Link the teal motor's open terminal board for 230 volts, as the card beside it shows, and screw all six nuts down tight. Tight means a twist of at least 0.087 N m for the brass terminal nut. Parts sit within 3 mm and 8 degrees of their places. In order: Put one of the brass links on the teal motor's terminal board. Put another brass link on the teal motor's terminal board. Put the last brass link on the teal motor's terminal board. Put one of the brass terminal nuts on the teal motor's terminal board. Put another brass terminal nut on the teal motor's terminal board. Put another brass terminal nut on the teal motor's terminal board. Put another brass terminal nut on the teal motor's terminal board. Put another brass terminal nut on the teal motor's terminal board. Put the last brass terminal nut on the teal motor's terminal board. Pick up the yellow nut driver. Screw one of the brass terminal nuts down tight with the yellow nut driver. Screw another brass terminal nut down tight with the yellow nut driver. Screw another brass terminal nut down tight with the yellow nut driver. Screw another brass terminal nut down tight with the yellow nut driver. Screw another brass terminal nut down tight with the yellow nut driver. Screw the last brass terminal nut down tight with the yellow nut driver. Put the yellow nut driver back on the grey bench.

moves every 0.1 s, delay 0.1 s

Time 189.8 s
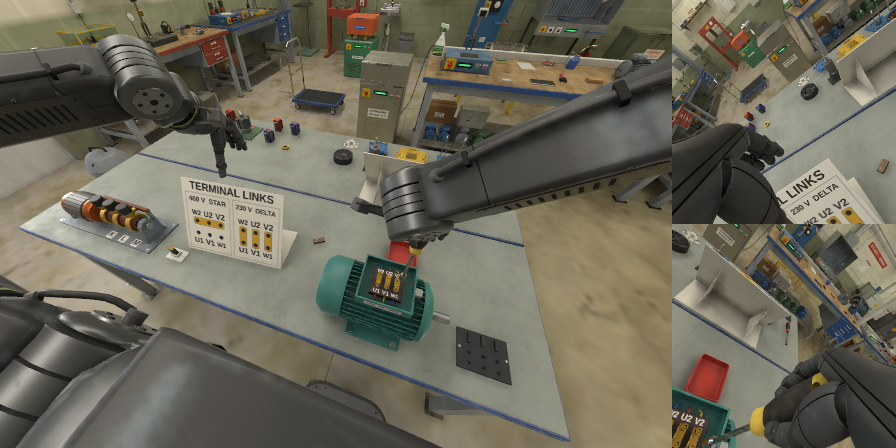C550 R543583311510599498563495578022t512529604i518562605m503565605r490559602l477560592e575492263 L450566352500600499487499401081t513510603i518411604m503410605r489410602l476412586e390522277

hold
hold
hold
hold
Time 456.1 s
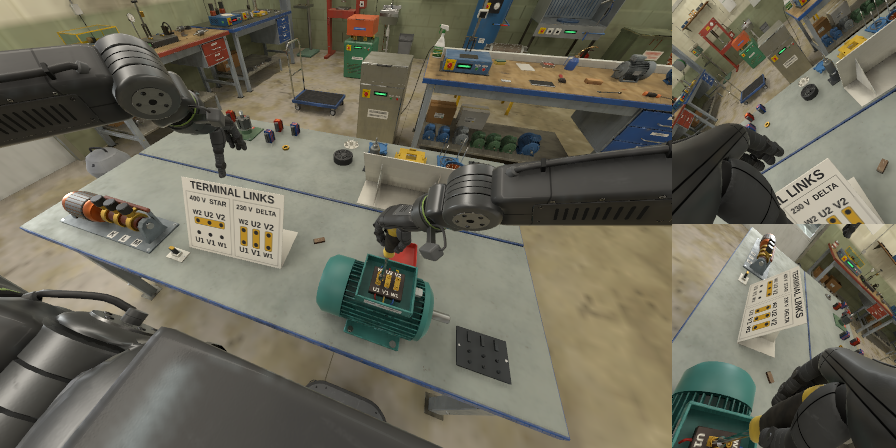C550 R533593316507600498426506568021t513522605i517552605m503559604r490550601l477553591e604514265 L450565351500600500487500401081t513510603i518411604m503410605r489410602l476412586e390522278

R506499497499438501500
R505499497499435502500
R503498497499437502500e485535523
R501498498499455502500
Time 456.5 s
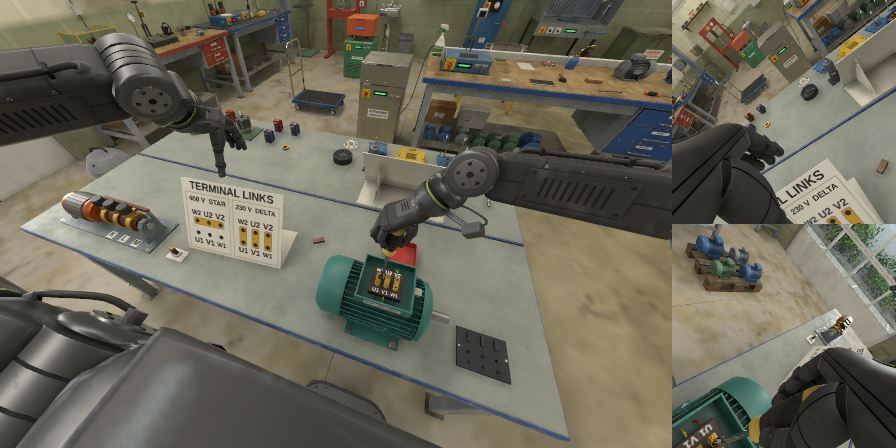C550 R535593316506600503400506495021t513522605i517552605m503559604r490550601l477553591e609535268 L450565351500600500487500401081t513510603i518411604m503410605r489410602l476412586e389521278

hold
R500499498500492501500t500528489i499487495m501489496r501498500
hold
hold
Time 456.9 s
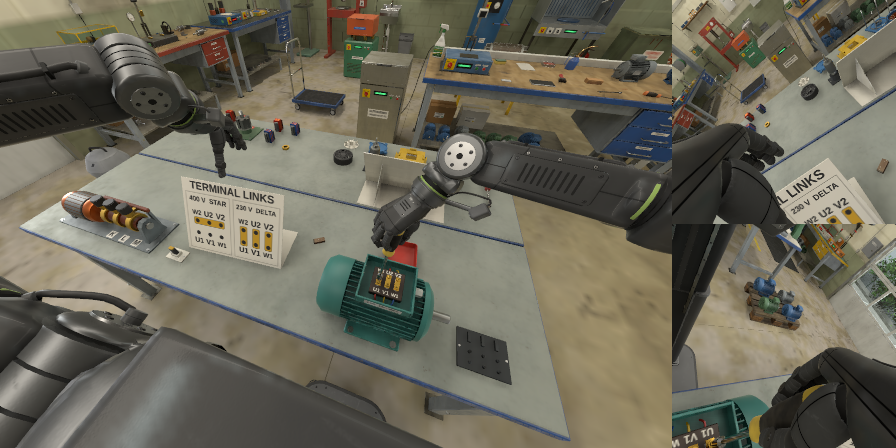C550 R535593315503600504406504465021t513522605i517552605m504559604r490551602l477553591e607540272 L450565351500600500487500401081t513510603i518411604m503410605r489410602l476412586e390522277

R501506498500500499500
R500512498499500499500
R500513499
R500509499500504500500
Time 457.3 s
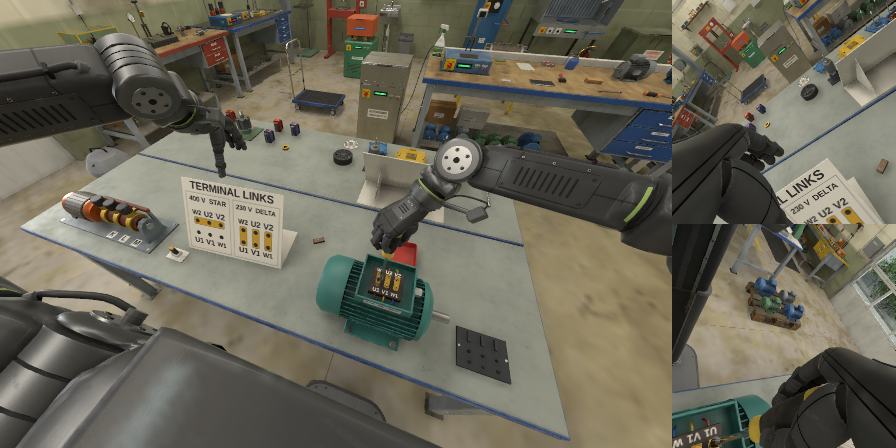C550 R535595315504600504406505465021t513522605i517552605m504559605r490551602l477553591e606541273 L450565351500600500487500401081t513510603i518411604m503410605r489410602l476412586e389522278

R500504498500522500500
R499502497500542499500e516484483
R499502498500558500500e515470480
R498502498501563500500
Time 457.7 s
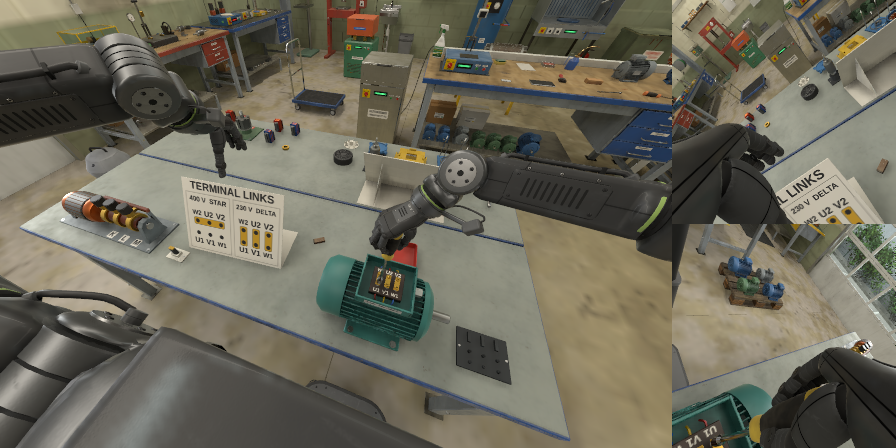C550 R535597316506600502400506494021t512522605i517552605m504559604r490551602l477553591e609540270 L450565351500600500487500401081t513510603i518411604m503410605r489410602l476412586e390522278

R497502499501561501500e494447488
R497502499500557501500e486453495
R497502499500556501500e487473501
R498502501500559501500
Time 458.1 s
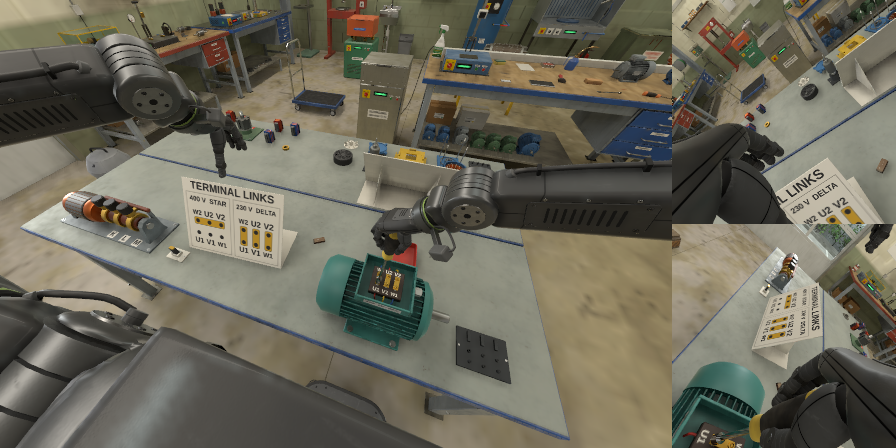C550 R534597316506600499416506554021t512521605i517552605m504559604r490551602l477553591e608524266 L450565352500600500487500401081t513510603i518411604m503410605r489410602l476412586e390521278

R499501502501563501500
R500501504502566501500e475503523
R500501504502567500500t502529489i499488496m500490497r500497499e462496528
R500501503501566500500e448482527
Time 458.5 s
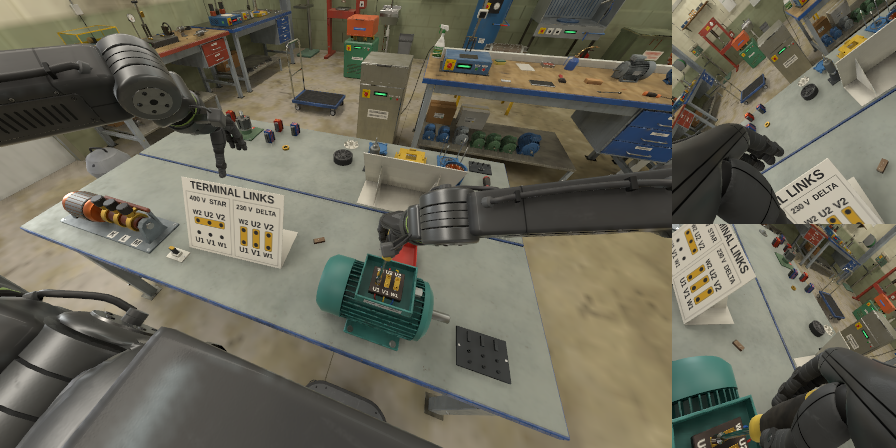C550 R533597317503600494482506598021t512521605i517552605m504559604r490551602l477553591e603522270 L450565352500600500487500401081t513510603i518411604m503410605r489410602l476412586e390521278

R500501502501566499500e437470523
R501501501501566499500e427462516
R502498501501555499500e436466508
R503491500501534499500e458473499
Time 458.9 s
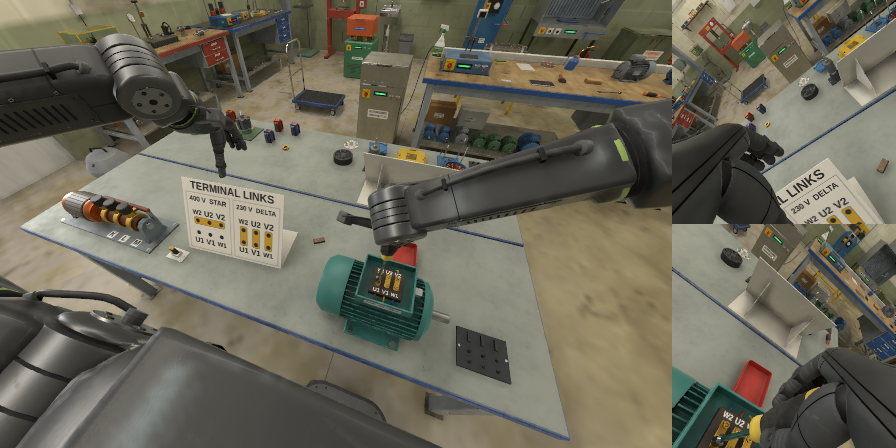C550 R533597318499600494547506588021t512522605i517552605m503559604r490551601l477553591e584514278 L450565351500600500487500401081t513510603i518411604m503410605r489410602l476412586e390521278

R503488499501503499500e488482492
R502489497500472500500e515489488
R501494495500450500500e545511489
R500497494500439500500e561523487
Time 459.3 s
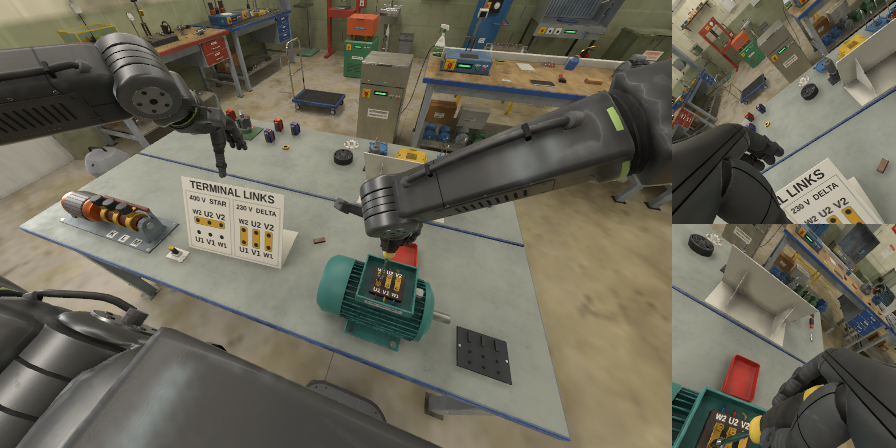C550 R533594318499600495562505579021t512522605i517553605m503559605r490551602l477553591e577506275 L451565351500600500487500401081t513510603i518411604m503410605r489410602l476412586e391521277

R500498494500435500500e561526483
R501498495500434500500e551517478
R501498495500435501500e539508476
R501498495500438501500e528502479
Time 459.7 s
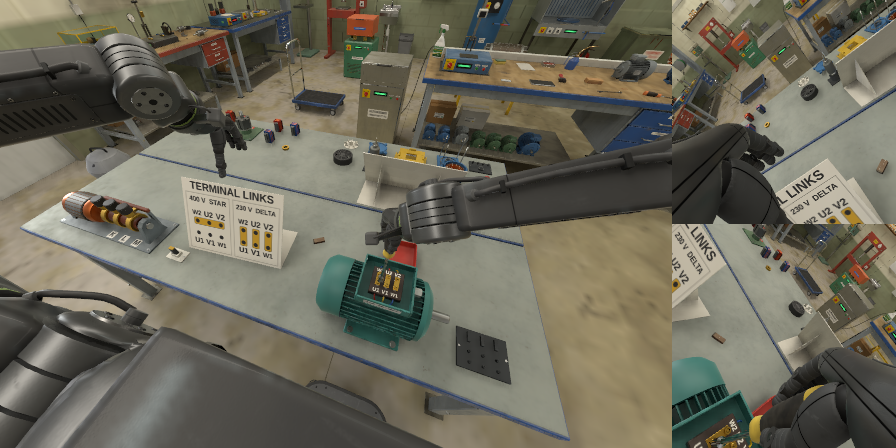C550 R533594316504600494483506598021t513522605i517553605m503559605r490551602l477553591e595512270 L450565351500600500487500401081t513510603i518411604m503410605r489410602l476412586e389521278

R502498495501441501500
R502497497502444502500e526525492
R503497498501446502500e530548498
R505498499500444502500
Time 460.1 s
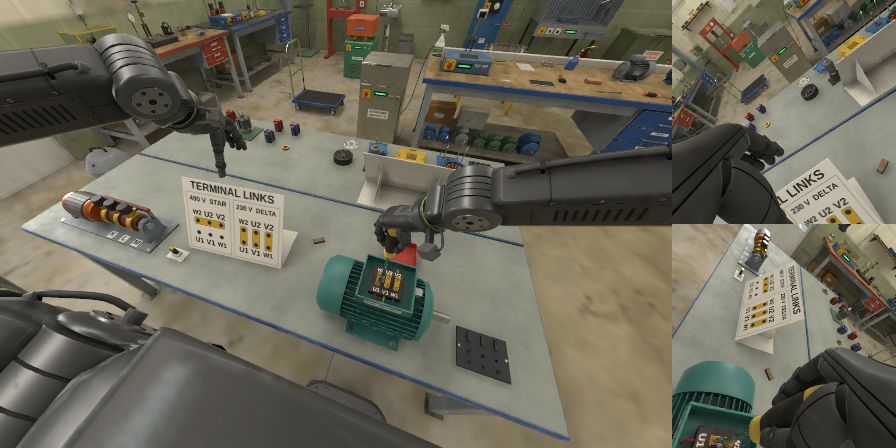C550 R533593315506600498424506565021t513522605i517553605m503559605r490551602l477553591e604515265 L450565351500600500487500401081t513510603i518411604m503410605r489410602l476412586e390522278

R506499498499440501500
R505499498499436502500e499551518
R503498498499435502500e485537524
R501498498500449502500
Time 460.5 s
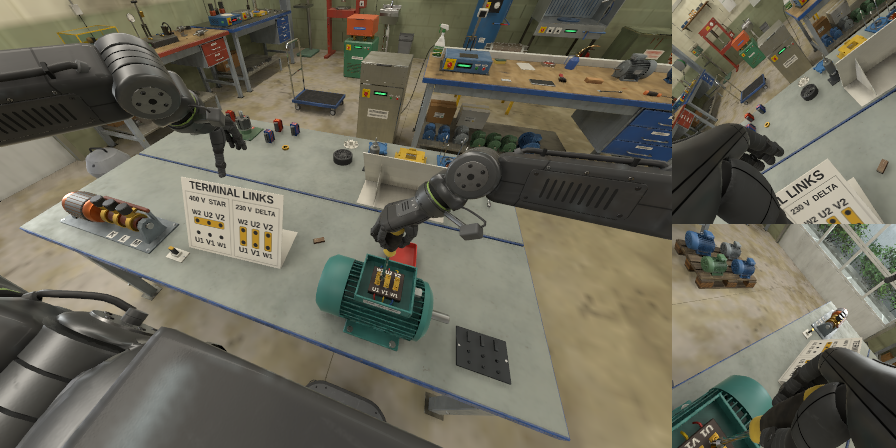C550 R535593315506600502400506500021t513522605i517553605m503559605r490551602l477553591e610534267 L450565351500600500487500401081t513510603i518411604m503410605r489410602l476412586e389522278

R500498498500470502500
hold
R501499498500497500500
hold
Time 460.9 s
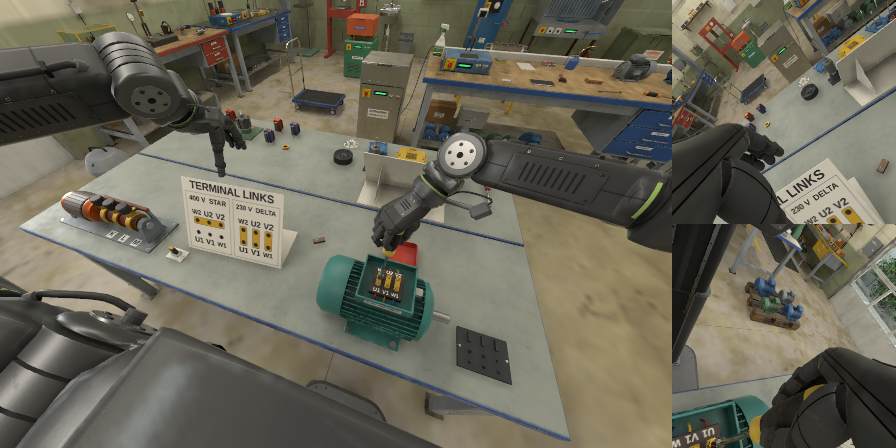C550 R535592315503600504406505465021t513522605i517553605m503559605r490551602l477553591e607539272 L450565351500600500487500401081t513510603i518411604m503410605r489410602l476412586e390521277

hold
R501504498
R501510497500500501500
R501513496
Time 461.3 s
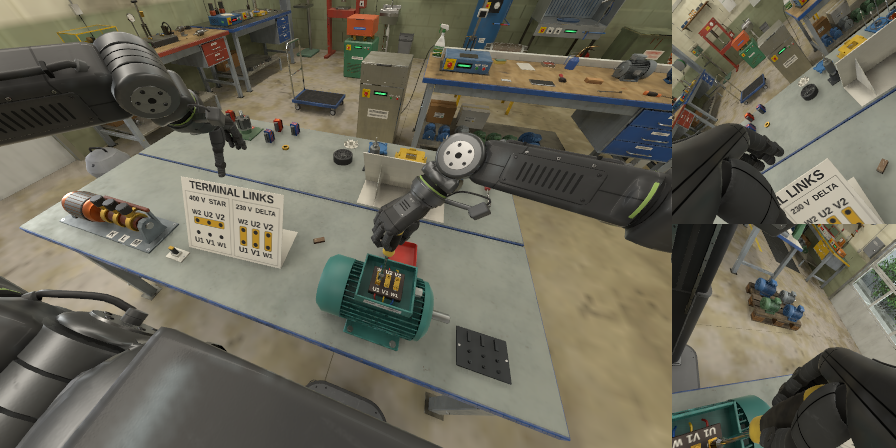C550 R535593315504600504406505465021t513522605i517553605m503559605r490551602l477553591e606539272 L450565351500600500487500401081t513510603i518411604m503410605r489410602l476412586e390521278

R501511497500501501500
R501506497500515500500
R499503498501536500500e514486485
R497502498501554500500
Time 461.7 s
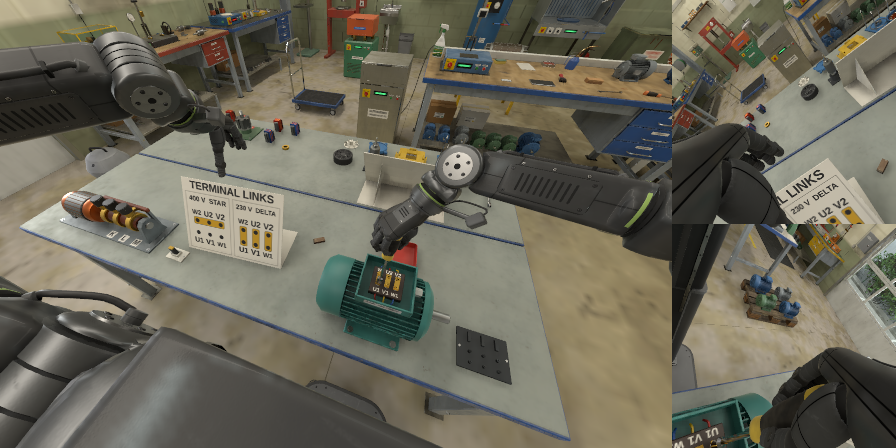C550 R535596315503600503405504469021t513522605i517553605m503559605r490551602l477553591e607542272 L450565351500600500487500401081t513510603i518411604m503410605r489410602l476412586e390521278

R496502498501563501500
R496501499500562501500e497449487
R497501499500558502500e489454494
R497502499500555501500e491476500
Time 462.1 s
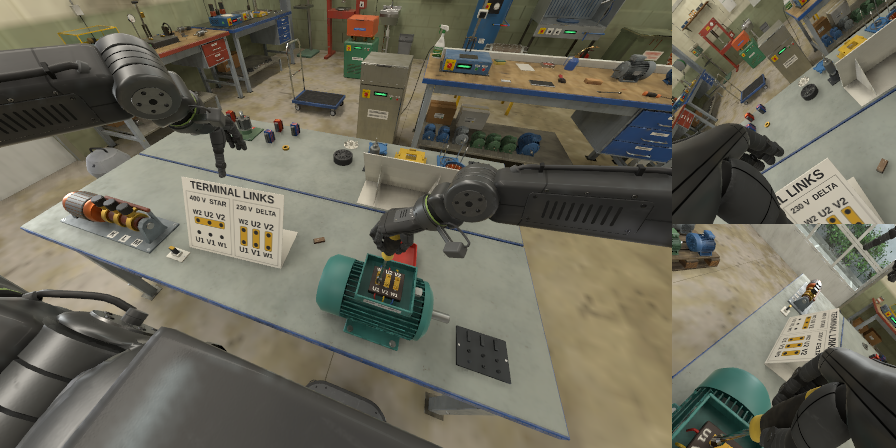C550 R534597316506600501406505535021t513522605i517553605m503559605r490551601l477553591e610530266 L450565352500600500487500401081t513510603i518411604m503410605r489410602l476412586e390522278

R497502501500558501500
R498501503501562501500
R499501504502565501500
R499501504502566500500e466501529
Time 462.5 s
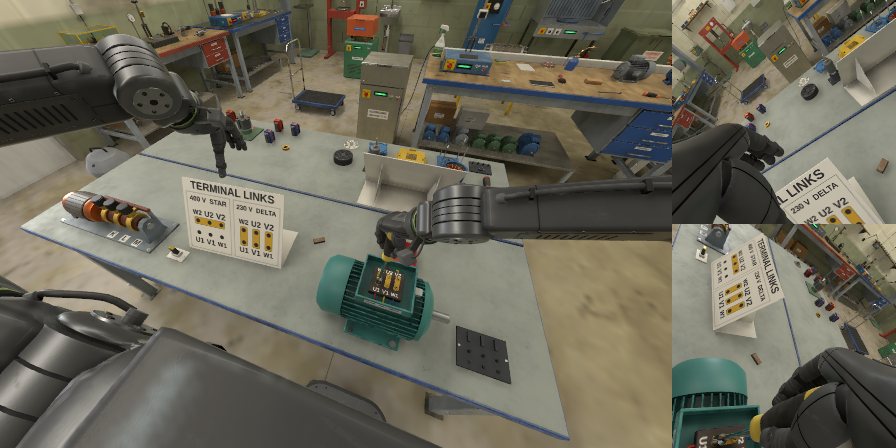C550 R533597316504600496457505590021t513522605i517553605m503559604r490551601l477553591e607524268 L450565352500600500487500401081t513510603i518411604m503410605r489410602l476412586e390521278

R499501504501566500500e449480529
R499501504501566499500e432461525
R501501503501566499500e420450517
R503499502501560498500e422454508
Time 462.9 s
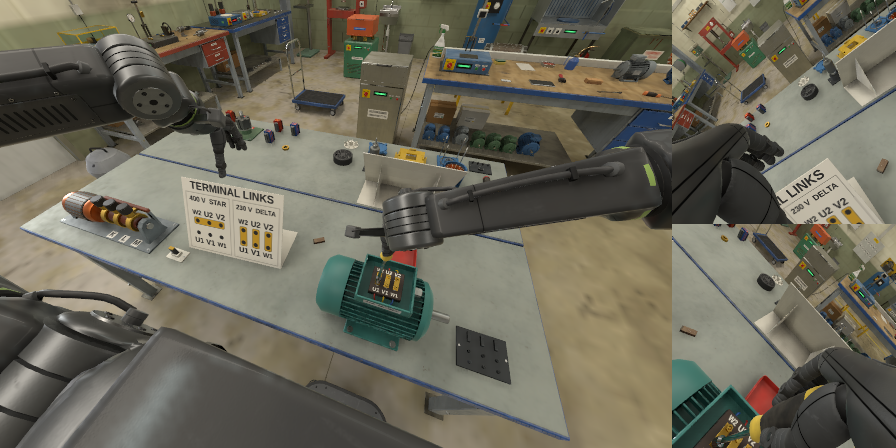C550 R532597317500600495532505595021t513522605i517553605m503559604r490551601l477553591e592519276 L450565352500600500487500401081t513510603i518411604m503410605r489410602l476412586e390521278

R504493501501541499500e447467500
R503488500501514499500e477480494
R502488498500481500500e511491490
R501492495500456500500e538503489
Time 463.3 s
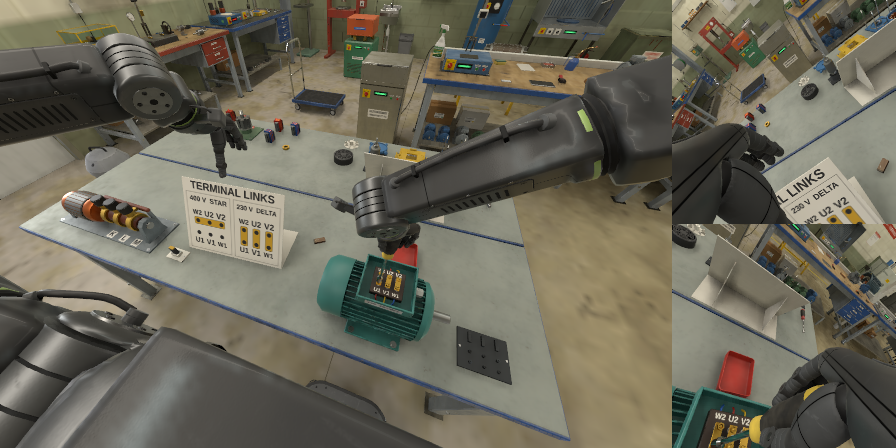C550 R533595318499600496569504573021t513522605i517553605m503559605r490551602l477553591e575507277 L450565351500600500487500401081t513510603i518411604m503410605r489410602l476412586e391521278

R500496493500441500500e555514487
R500498493501436500500e557516482
R501498494501434500500e551513478
R501498494501435500500e542507476
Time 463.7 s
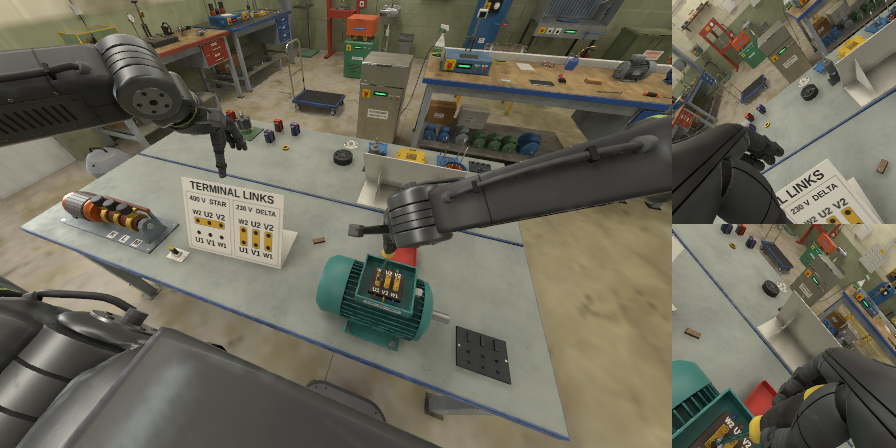C550 R532594317503600496508504600021t513522605i517553605m503559605r490551602l477553591e588509273 L450565351500600500487500401081t513510603i518411604m503410605r489410602l476412586e390521278

R502498494500438501500e530500478
R503498494500442501500e517496483
R503498496500447501500e520510489
R503497498501451502500e531539496
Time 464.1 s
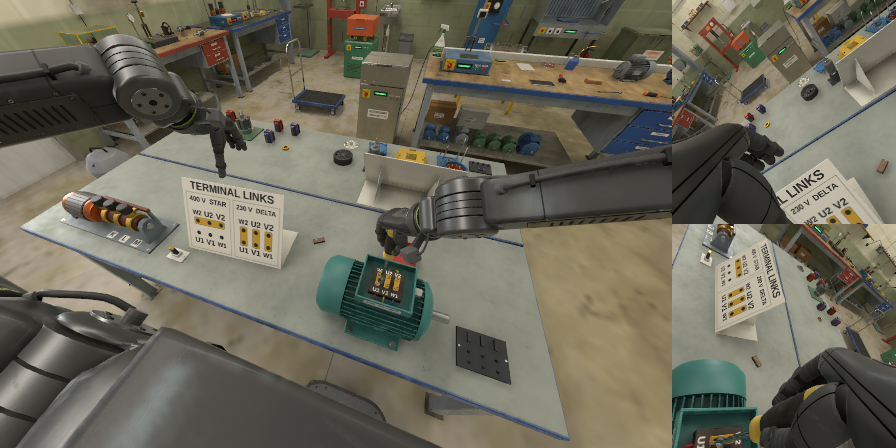C550 R533594315506600497439506579021t513522605i517553605m503559605r490551602l477553591e599510265 L450565351500600500487500401081t513510603i518411604m503410605r489410602l476412586e390522278

R503498499501452502500e537562501
R506498499500447501500
R507499498500440501500
R506498498499436501500
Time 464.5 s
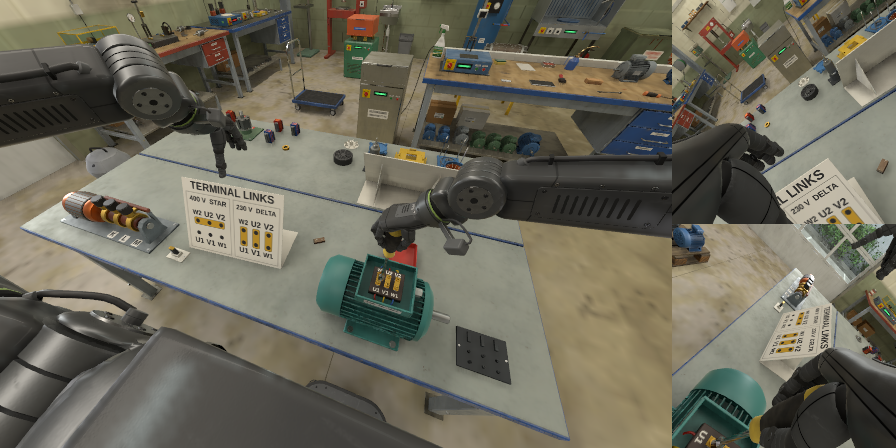C550 R534593315506600501405505532021t513522605i517553605m503559605r490551602l477553591e609525265 L450565351500600500487500401081t513510603i518411604m503410605r489410602l476412586e390522278

R503498498499438502500e485538524
R501498498499455502500
hold
hold
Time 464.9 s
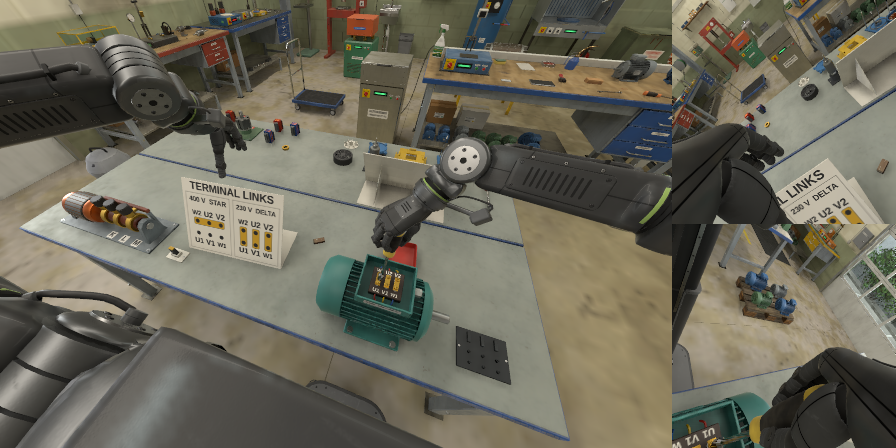C550 R535593315503600504405504468021t513522605i517553605m503559605r490551602l477553591e608539271 L450565351500600500487500401081t513510603i518411604m503410605r489410602l476412586e390522277

hold
hold
hold
hold
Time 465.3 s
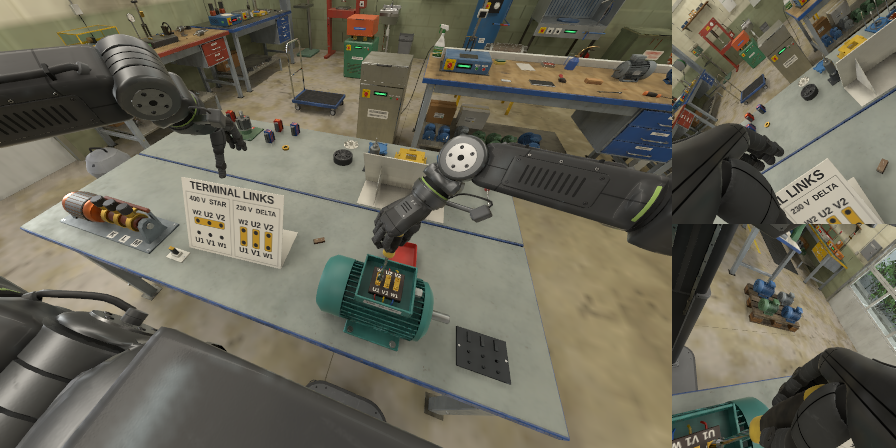C550 R535593315502600504406503465021t513522605i517553605m503559605r490551602l477553591e607540272 L450565351500600500487500401081t513510603i518411604m503410605r489410602l476412586e390522278

hold
hold
hold
hold
R501506499
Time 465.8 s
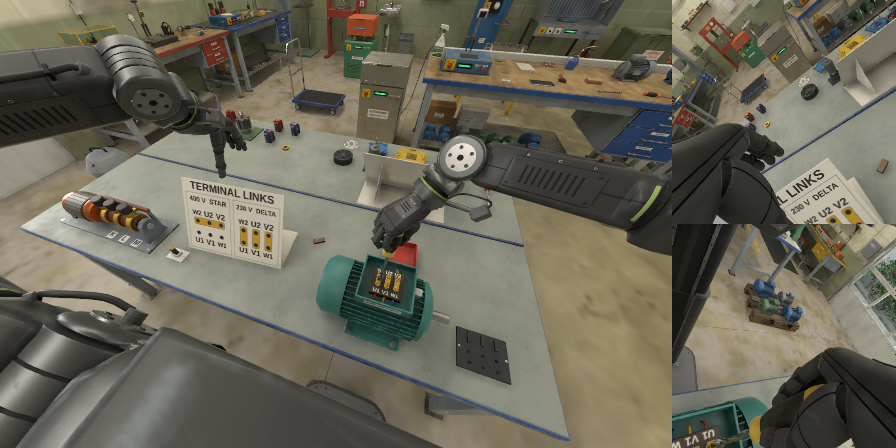C550 R535593315502600503406504465021t513522605i517553605m503559605r490551602l477553591e607540272 L450565351500600500487500401081t513510603i518411604m503410605r489410602l476412586e390522278

R501513499
R500514499
R500510499500503500500
R499505498501521500500e508494492
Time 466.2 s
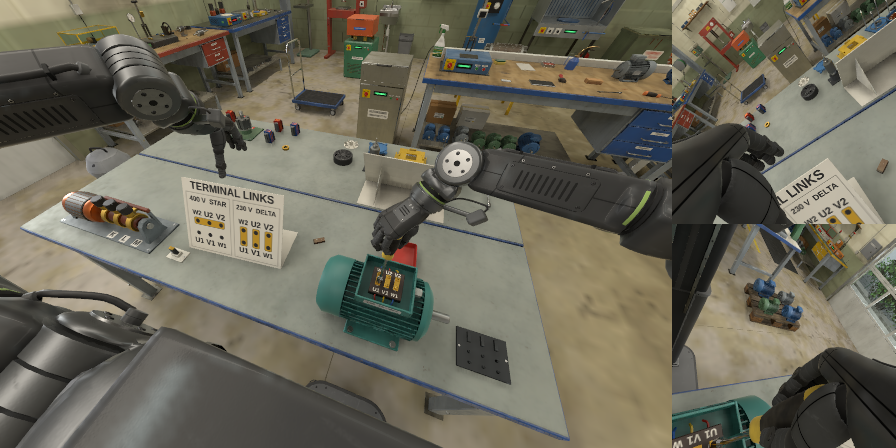C550 R535596315502600503406503465021t513522605i517553605m503559605r490551602l477553591e607542272 L450565351500600500487500401081t513510603i518411604m503410605r489410602l476412586e390522278

R498502497501542500500e515481483
R497502497500558500500
R497502498500563501500e504453483
R497502499500560501500e492447490
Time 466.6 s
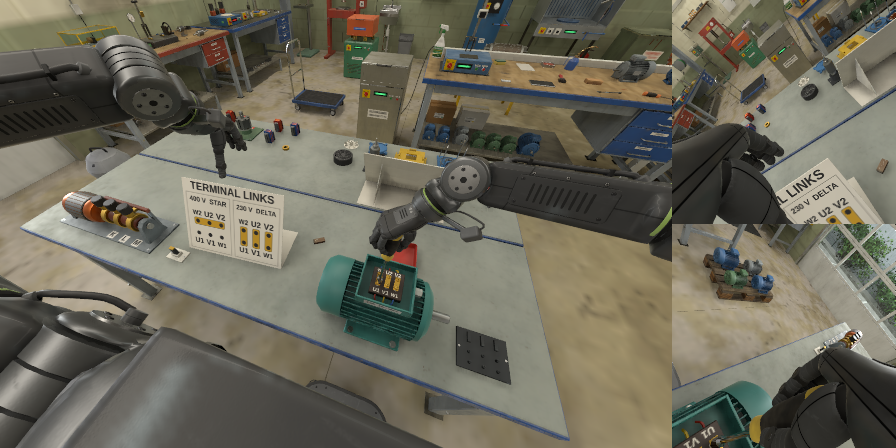C550 R535597315504600503400505494021t513522605i517553605m503559605r490551602l477553591e610537268 L450565351500600500487500401081t513510603i518411604m503410605r489410602l476412586e390522278

R497502499500555501500e490462495
R496502500500553501500e492487502
R497502501501557501500e492504509
R498502503501562501500
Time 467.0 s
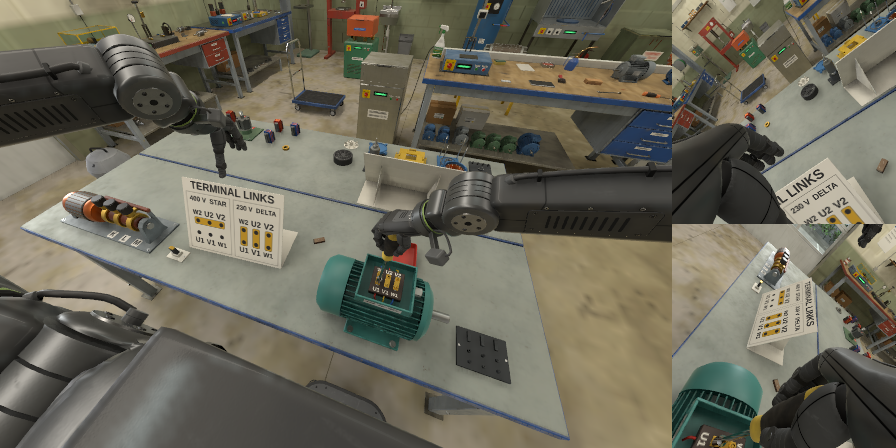C550 R533597315506600499424505565021t513522605i517553605m503559604r490551601l477553591e608523266 L450565352500600500487500401081t513510603i518411604m503410605r489410602l476412586e390521278

R499501504502565501500e474507525
R499501504502566500500e460493529
R499501504501566500500e444475528
R500502504501566499500e431461524
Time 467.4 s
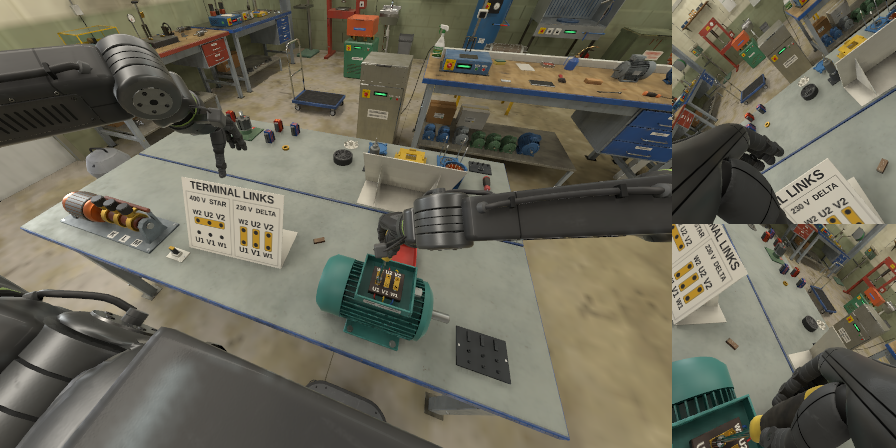C550 R532597317503600496488505599021t513522605i517553605m503559604r490551601l477553591e601524273 L450565352500600500487500401081t513510603i518411604m503410605r489410602l476412586e390521278

R501502503501566499500e421455516
R503498502501556499500t500527489i500487495r500497499e430462508
R503491501501536499500e454471499
R503488500501507499500e484481493
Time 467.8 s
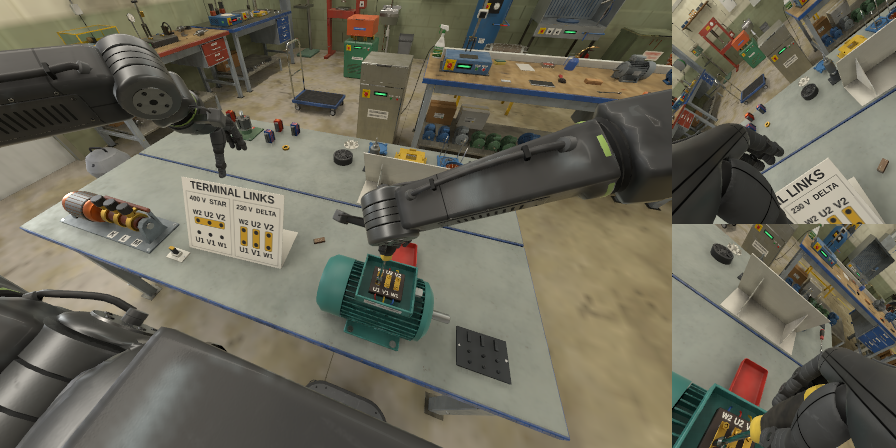C550 R532597318499600495559504581021t513522605i517553605m503559604r490551601l477553591e579511279 L450565352500600500487500401081t513510603i518411604m503410605r489410602l476412586e390521278

R502489498500475500500e512487488
R500494494500451500500e542506488
R500496492500439500500e561522487
R500498492501436500500e563525483
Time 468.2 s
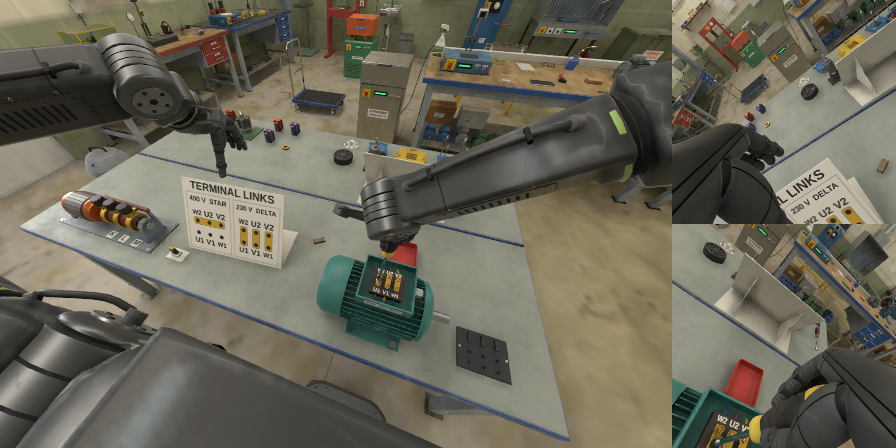C550 R533594318500600495555504583021t512522604i517552605m503559605r489551602l477553591e579506275 L451565351500600500487500401081t513510603i518411604m503410605r489410602l476412586e390521277

R501498494501435500500e554517478
R502498495500436500500e541508476
R502498494500438501500e528500478
R503497495500442501500e517496483
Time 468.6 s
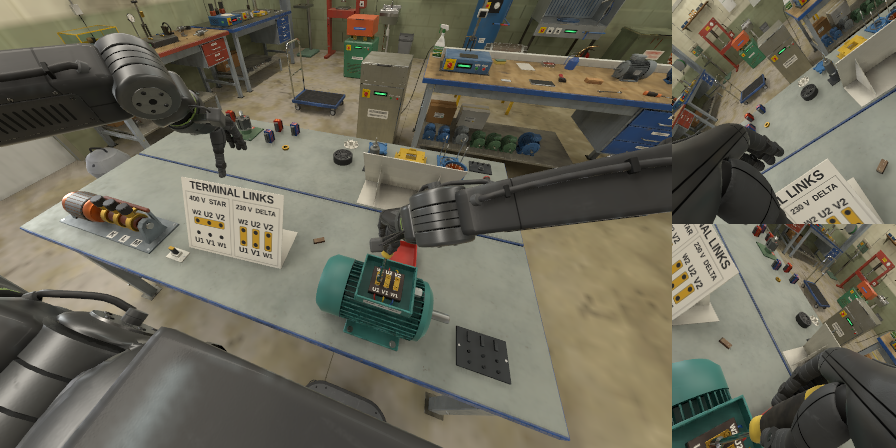C550 R532594316505600496474505596021t512522604i517552605m503559605r489551602l477553591e597512269 L450565351500600500487500401081t513510603i518411604m503410605r489410602l476412586e389522278

R503497497501446502500e521514490
R503496498501449502500e531544497
R504498499501449502500e533563502
R507499498500444501500
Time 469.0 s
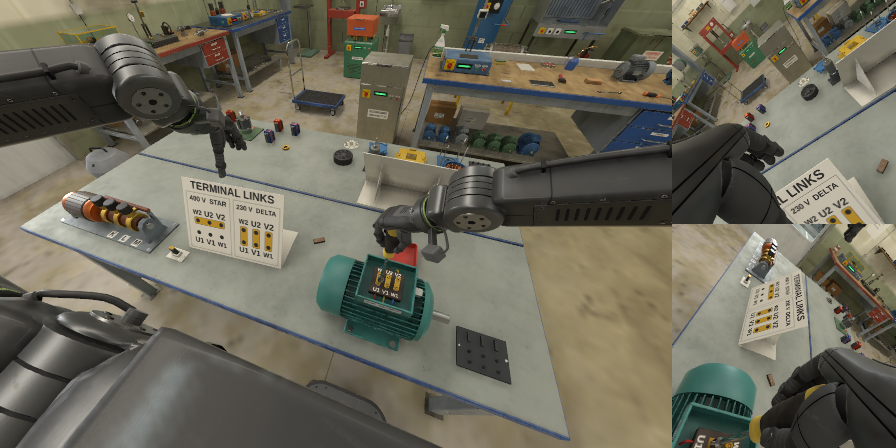C550 R533593315506600500421505560021t512522604i517552605m503559605r489551602l477553591e606516264 L450565351500600500487500401081t513510603i518411604m503410605r489410602l476412586e390522278

R507499498499439501500
R505498498499435501500e491546522
R502497498499443502500e484529522
R500498498499464502500
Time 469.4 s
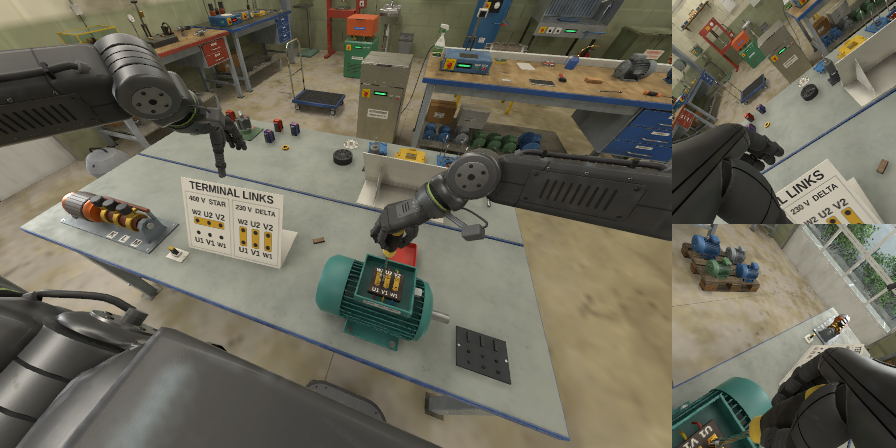C550 R535593315505600503400505496021t512522604i517552605m503559605r489551602l477553591e609536268 L450565351500600500487500401081t513510603i518411604m503410605r489410602l476412586e389522278

hold
R501499498500495500500
R502499498500499500500
R502499498
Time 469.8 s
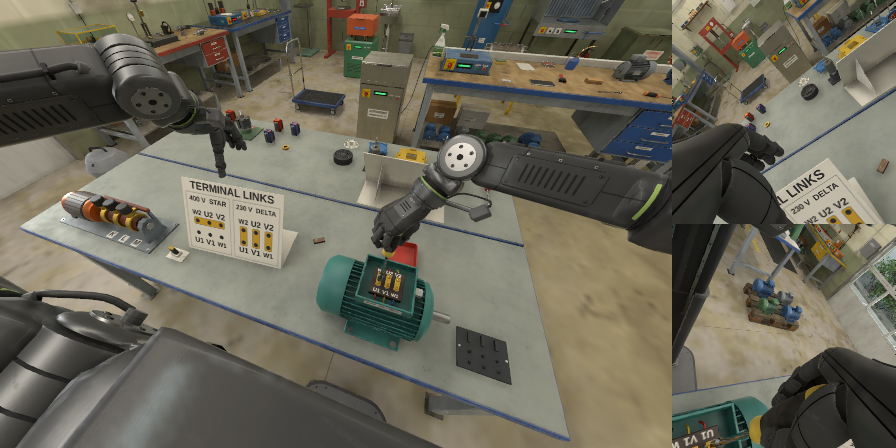C550 R535593315502600503406503466021t512522604i517552605m503559605r489551602l477553591e607540272 L450565351500600500487500401081t513510603i518411604m503410605r489410602l476412586e390522277

R501502498
R500509499
R499513499
R500513499
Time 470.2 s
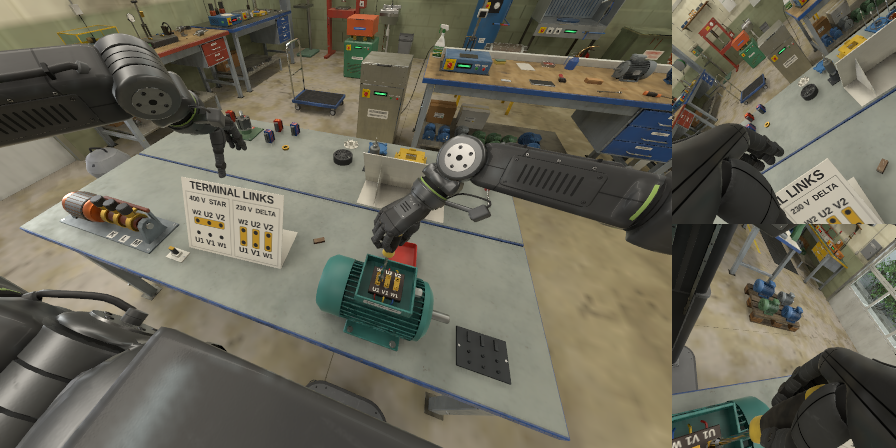C550 R535593315502600503406503465021t512522604i517552605m503559605r489551602l477553591e606540272 L450565351500600500487500401081t513510603i518411604m503410605r489410602l476412586e389522278

R500508498501510500500
R499504498501530500500e512492488
R498502497501549500500e516478481
R498502498501560500500t502527490i500488496
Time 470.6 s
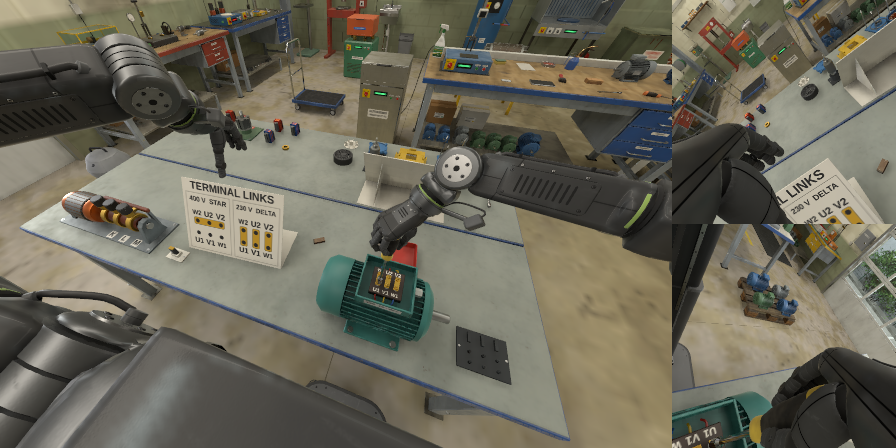C550 R535597315503600503403504476021t512522604i517552605m503559605r489551602l477553591e608541271 L450565351500600500487500401081t513510603i518411604m503410605r489410602l476412586e390522278

R498501499500562501500e500450485
R497501500500558502500e489447492
R497502499500553502500e489467498
R497502499500554501500e494495504
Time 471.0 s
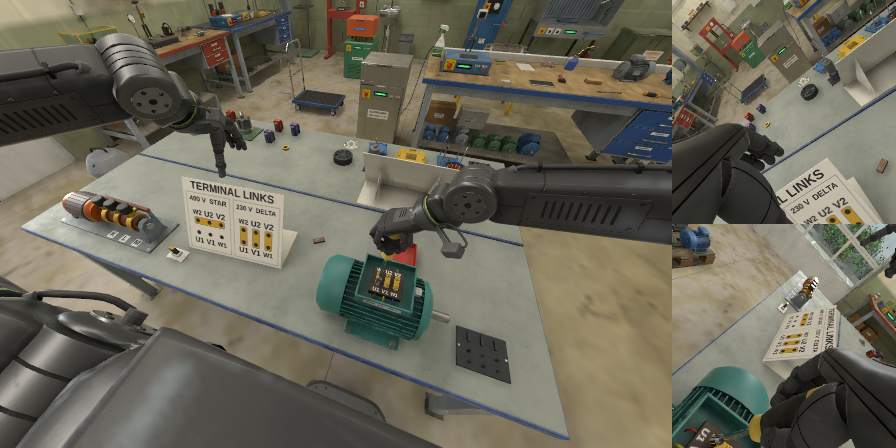C550 R534597316506600501411505545020t512522604i519551605m503559605r489551601l477553591e609526266 L450565352500600500487500401081t513510603i518411604m503410605r489410602l476412586e390522278

R498501501501559501500
R499501504502564501500
R500501505502566501500e471502526
R499501504501566500500e454484529
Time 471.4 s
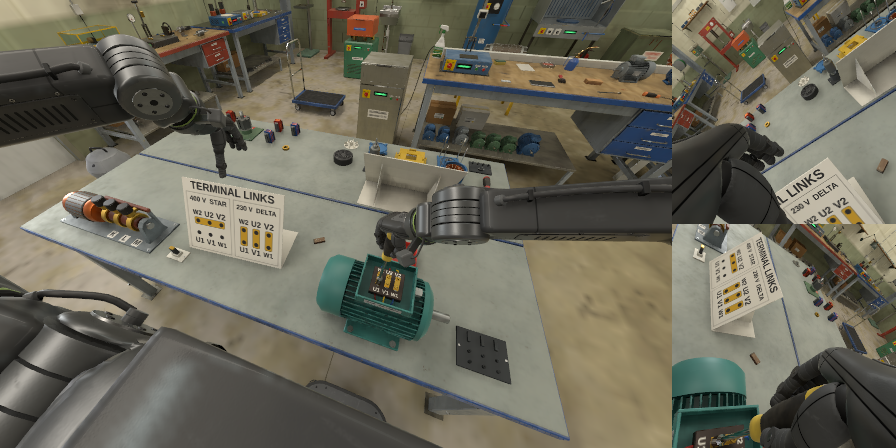C550 R533597316505600497458505590020t512522604i519551605m503559604r489551601l477553591e606525269 L450565352500600500487500401081t513510603i518411604m503410605r489410602l476412586e390521278

R500501503501565499500e437465526
R501501503501565499500e426458521
R502501502501564498500e421455513
R503495501501549499500e439465504
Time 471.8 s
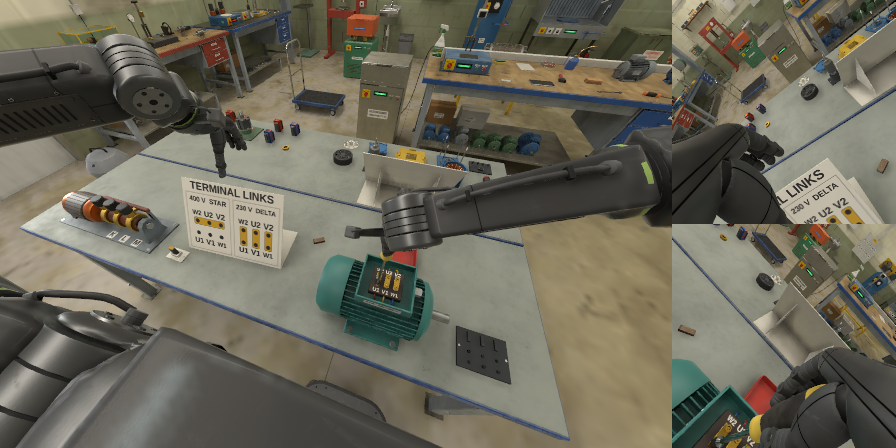C550 R532597318501600495532505595020t512522604i519551605m503559604r489551601l477553591e589516277 L450565352500600500487500401081t513510603i518411604m503410605r489410602l476412586e390521278

R503489500501527499500e466476497
R503487499501494500500e498485491
R502490496500464500500e525495488
R500495494500445500500e553515488
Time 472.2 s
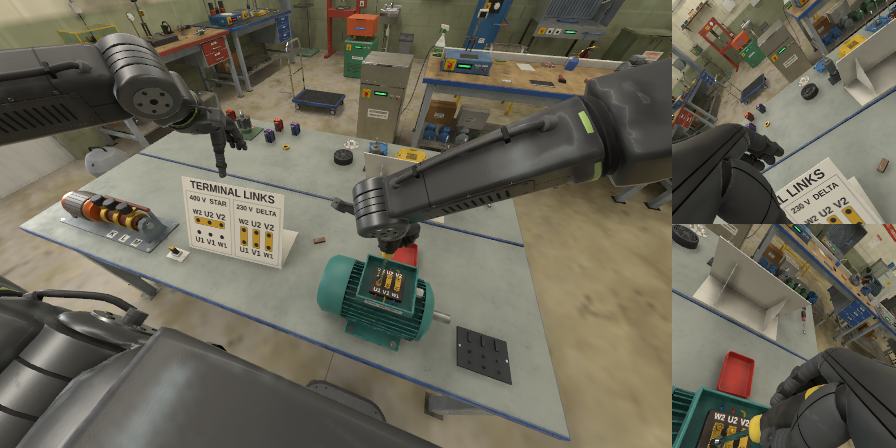C550 R533595318500600495566504575021t512522604i519552605m503559605r489551602l477553591e575507277 L451565351500600500487500401081t513510603i518411604m503410605r489410602l476412586e391521278

R500498493500437500500e563525485
R500498494501435500500e559523481
R501498495501435500500t503527490m501488496r501496499e547513477
R501498495501437501500e535504477
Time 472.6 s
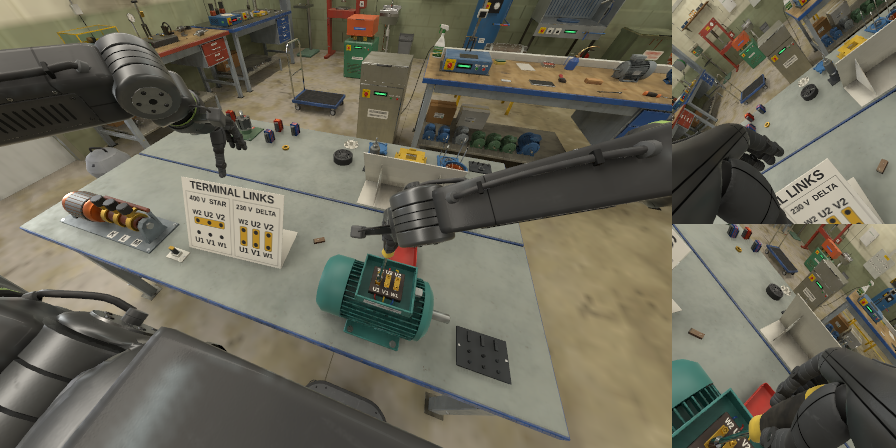C550 R532594317503600496504504600021t513522604i519552605m503559605r489551602l477553591e592511272 L450565351500600500487500401081t513510603i518411604m503410605r489410602l476412586e390521278

R502498494500440501500e522497480
R503497495500444501500e516500486
R503497497501448501500e525526493
R503497499501450502500e532553499
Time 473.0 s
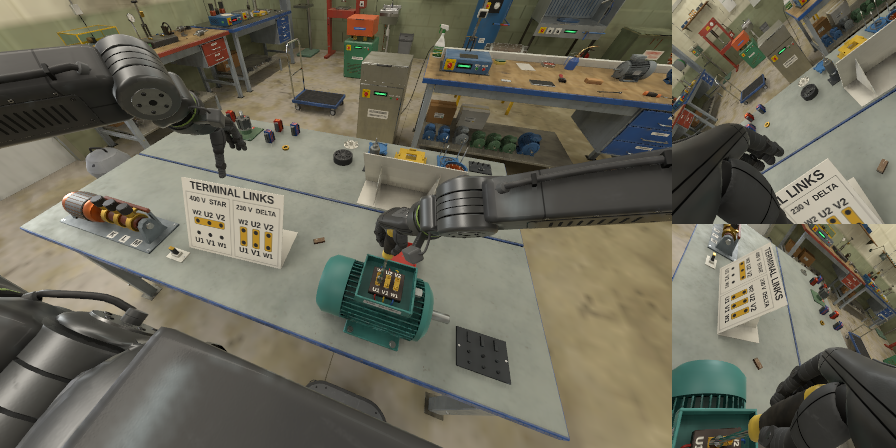C550 R533594315506600498443505582020t514522604i519552605m503559605r490550602l477553591e602512265 L450565351500600500487500401081t513510603i518411604m503410605r489410602l476412586e390522278

R505498499500447502500
R506499498500441502500
R505498498499437502500
R504498498499436502500t500527489i498488495r501496498e486540524
